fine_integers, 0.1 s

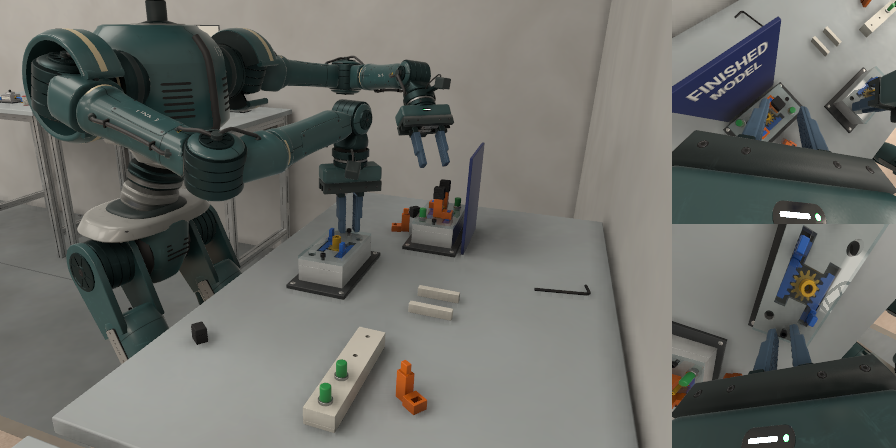R 411 77 70, 0 -1 -100, -72 -70 1, 17. L 507 267 173, 45 -46 -76, -72 -70 -1, 40. Base. Camera 869 -778 438, -46 81 -35, 87 50 1
41117,7666,7026,28882,-12183,34,1747,50681,26671,17257,25105,-10651,9205,3993,0,0,0

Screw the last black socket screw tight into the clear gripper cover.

41112,7665,7026,30978,-4835,60,2347,50681,26672,17262,25105,-10651,9205,3993,4,-4,-1
